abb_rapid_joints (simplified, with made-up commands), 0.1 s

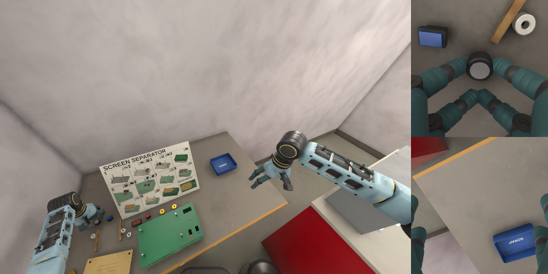R joints 47 61 -56 116 71 -94 -42, 418 -257 267, 0 0 -100, 0 100 0, 112, tips 19 -66 131, 19 66 131, -19 66 131, -19 -66 131. L joints -1 24 26 71 21 -77 -69, 350 540 33, 5 6 -100, -79 61 0, 20, tips 19 18 130, 19 -18 131, -19 -7 130, -19 4 131. Torso joints 929. Base. Head 0 43. Camera 136 1 785, 73 0 -68, 0 -100 0
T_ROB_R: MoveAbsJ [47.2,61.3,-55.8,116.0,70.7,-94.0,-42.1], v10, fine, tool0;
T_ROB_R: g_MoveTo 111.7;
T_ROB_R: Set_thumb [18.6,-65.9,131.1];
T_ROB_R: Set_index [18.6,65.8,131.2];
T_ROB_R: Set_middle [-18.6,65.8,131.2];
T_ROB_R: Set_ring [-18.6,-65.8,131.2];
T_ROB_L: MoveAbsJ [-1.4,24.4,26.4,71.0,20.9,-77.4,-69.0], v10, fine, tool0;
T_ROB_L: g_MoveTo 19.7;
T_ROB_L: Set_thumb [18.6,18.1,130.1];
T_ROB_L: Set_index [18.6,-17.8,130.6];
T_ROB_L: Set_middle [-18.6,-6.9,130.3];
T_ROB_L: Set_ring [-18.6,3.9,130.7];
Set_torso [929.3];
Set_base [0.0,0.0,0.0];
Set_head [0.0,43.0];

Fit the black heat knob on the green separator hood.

T_ROB_R: MoveAbsJ [47.2,61.4,-55.8,116.0,70.7,-94.0,-42.1], v10, fine, tool0;
T_ROB_R: Set_thumb [18.6,-65.8,131.2];
T_ROB_R: Set_index [18.6,65.7,131.2];
T_ROB_R: Set_middle [-18.6,65.7,131.2];
T_ROB_R: Set_ring [-18.6,-65.7,131.2];
T_ROB_L: MoveAbsJ [-6.6,22.8,29.7,81.4,21.3,-83.0,-68.3], v500, fine, tool0;
T_ROB_L: g_MoveTo 5.0;
T_ROB_L: Set_thumb [18.6,5.1,126.1];
T_ROB_L: Set_index [18.6,3.2,122.6];
T_ROB_L: Set_middle [-18.6,11.1,120.3];
T_ROB_L: Set_ring [-18.6,-16.1,119.7];
